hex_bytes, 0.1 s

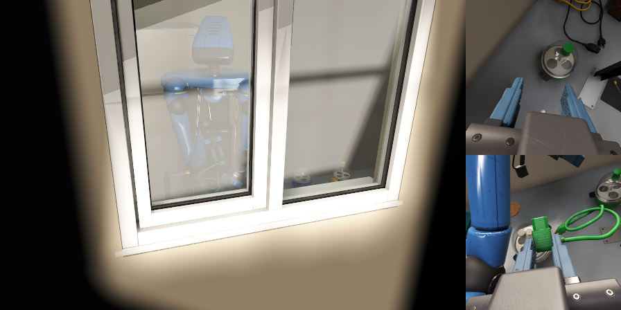R -65 778 1798, 36 61 -71, -93 13 -35, 26. L -58 852 1499, -51 76 -40, -64 -3 77, 56. Base. Camera 1094, 0 39 92, 100 0 0

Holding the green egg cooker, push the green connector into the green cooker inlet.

7D68FF84C772807820FC28478739267D97DE7CC666800800800
